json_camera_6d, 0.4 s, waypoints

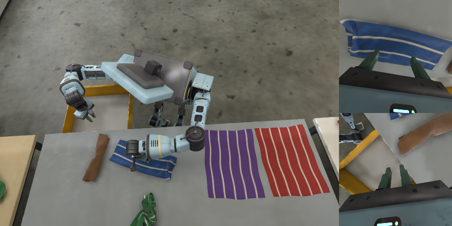R -482 33 1166, 12 55 82, -37 80 -48, 24. L -167 267 1101, 5 45 89, -94 -28 20, 85. Base. Camera 2000, -5 -45 -89
{"right": {"position": [-0.482, 0.033, 1.166], "rotation": [0.921, 0.245, -0.303, -0.369, 0.796, -0.479], "gripper": 0.024}, "left": {"position": [-0.167, 0.267, 1.101], "rotation": [-0.340, 0.848, -0.407, -0.939, -0.281, 0.198], "gripper": 0.085}, "base": [0.000, 0.000, 0.000]}

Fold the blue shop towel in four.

{"right": {"position": [-0.482, 0.033, 1.166], "rotation": [0.921, 0.245, -0.303, -0.369, 0.796, -0.479], "gripper": 0.024}, "left": {"position": [-0.174, 0.299, 1.188], "rotation": [-0.340, 0.848, -0.406, -0.939, -0.281, 0.198], "gripper": 0.085}, "base": [0.000, 0.000, 0.000]}
